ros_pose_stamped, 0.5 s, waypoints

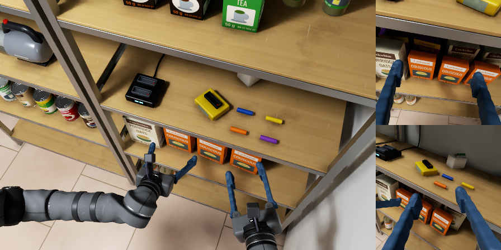R 588 -195 936, 76 58 -29, 65 -68 34, 63. L 585 40 778, 84 20 -50, 23 -97 0, 124. Camera 280 -268 1722, 39 30 -87, 55 -83 -4
right_pose: {position: {x: 0.5876, y: -0.1947, z: 0.9359}, orientation: {x: -0.701, y: -0.390, z: -0.591, w: 0.087}}
right_gripper: {position: 0.0628}
left_pose: {position: {x: 0.5853, y: 0.0403, z: 0.7776}, orientation: {x: -0.860, y: -0.102, z: -0.496, w: 0.058}}
left_gripper: {position: 0.1235}

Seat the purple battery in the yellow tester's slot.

right_pose: {position: {x: 0.7289, y: -0.1895, z: 0.8992}, orientation: {x: -0.878, y: -0.132, z: -0.455, w: 0.065}}
left_pose: {position: {x: 0.5854, y: 0.0404, z: 0.7775}, orientation: {x: -0.860, y: -0.102, z: -0.496, w: 0.058}}
